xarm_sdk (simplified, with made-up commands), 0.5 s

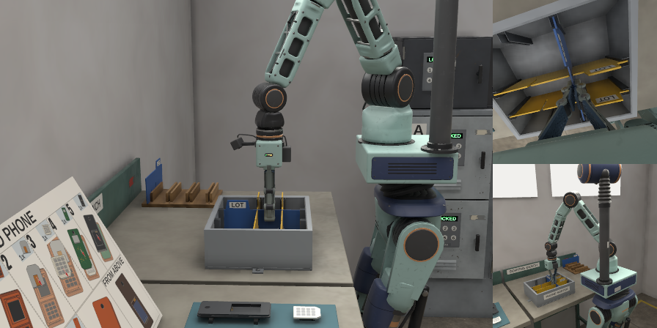R 337 225 79, 0 0 -100, 0 -100 0, 2. Base. Camera 291 1715 514, 7 -98 -21, -100 -7 -1
arm.set_servo_cartesian([337.3, 224.8, 79.0, 180.0, -0.1, 0.0])
arm.set_gripper_position(10)
base.move(0.0, 0.0, 0.0)

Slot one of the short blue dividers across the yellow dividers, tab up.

arm.set_servo_cartesian([337.3, 224.7, 79.0, 180.0, -0.3, 0.2])
arm.set_gripper_position(158)
base.move(-0.2, -0.1, 0.0)
